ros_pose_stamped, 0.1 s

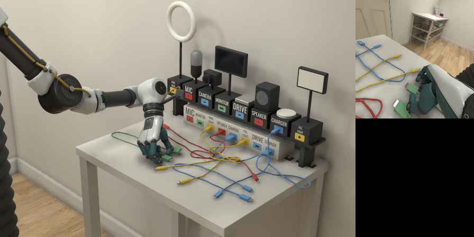R 285 -597 1, 1 -41 -91, -100 1 -2, 20, tips 17 22 107, 17 71 108, 6 43 75, -10 40 67, -22 39 60. Base. Camera -1057 -1269 809, 83 39 -41, 43 -90 1
pose: {position: {x: 0.2846, y: -0.5972, z: 0.0009}, orientation: {x: 0.684, y: -0.698, z: 0.156, w: 0.143}}
gripper: {position: 0.0205}
thumb: {thumb_x: 0.0171, thumb_y: 0.0220, thumb_z: 0.1068}
index: {index_x: 0.0167, index_y: 0.0714, index_z: 0.1079}
middle: {middle_x: 0.0063, middle_y: 0.0435, middle_z: 0.0745}
ring: {ring_x: -0.0098, ring_y: 0.0402, ring_z: 0.0666}
little: {little_x: -0.0215, little_y: 0.0390, little_z: 0.0600}
base: {forward: 0.0000, left: 0.0000, turn_left: 0.000}

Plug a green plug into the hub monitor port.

pose: {position: {x: 0.2852, y: -0.5975, z: -0.0002}, orientation: {x: 0.685, y: -0.697, z: 0.154, w: 0.146}}
gripper: {position: 0.0257}
thumb: {thumb_x: 0.0111, thumb_y: 0.0180, thumb_z: 0.1058}
index: {index_x: 0.0158, index_y: 0.0747, index_z: 0.1079}
middle: {middle_x: 0.0063, middle_y: 0.0435, middle_z: 0.0746}
ring: {ring_x: -0.0099, ring_y: 0.0402, ring_z: 0.0667}
little: {little_x: -0.0214, little_y: 0.0391, little_z: 0.0601}
